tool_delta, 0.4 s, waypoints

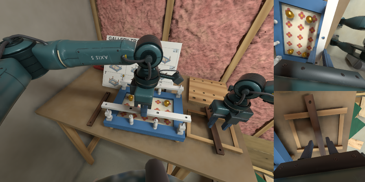R 325 427 274, 0 100 1, 98 0 -21, 42. L 26 323 268, 0 100 0, -21 0 -98, 21. Base. Head 7 41. Camera 481, 0 66 75, 100 0 0

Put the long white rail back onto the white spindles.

L499500509500500501491 B500500500 E501500
